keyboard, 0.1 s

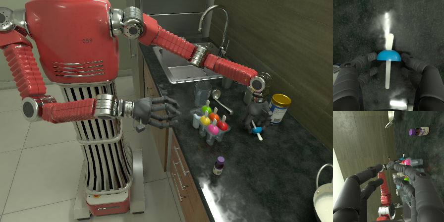R 46 490 558, 98 18 9, -19 98 5, 24, tips 18 -20 146, 18 20 147, -18 20 147, -18 -20 147. L 442 697 713, 14 98 -14, -97 10 -22, 49, tips 18 33 146, 18 -32 146, -18 -32 146, -18 36 146. Camera 1591, 2 65 76, 100 -3 0

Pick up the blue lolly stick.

L> x21 index 0 1 0 middle 0 1 0
